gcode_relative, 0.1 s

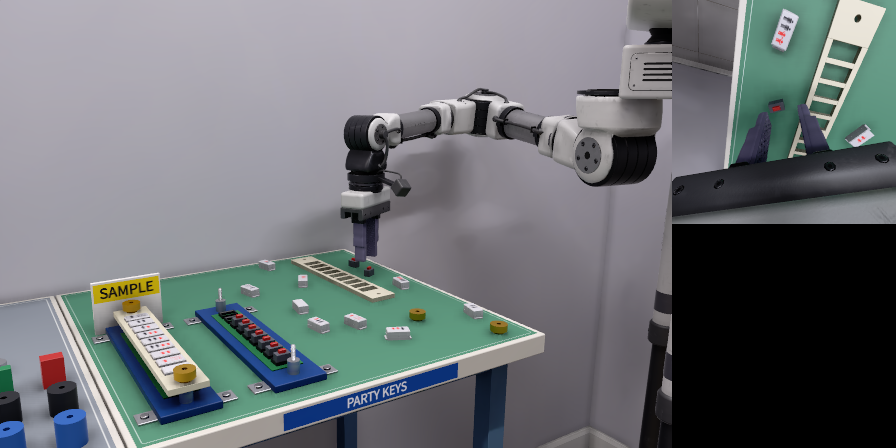R 653 99 868, -1 1 -100, 13 99 1, 33. Base. Camera 239 1177 1186, 39 -89 -22, -92 -40 -1

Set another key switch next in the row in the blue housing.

G91 G1 X-0.3 Y-1.4 Z-3.4
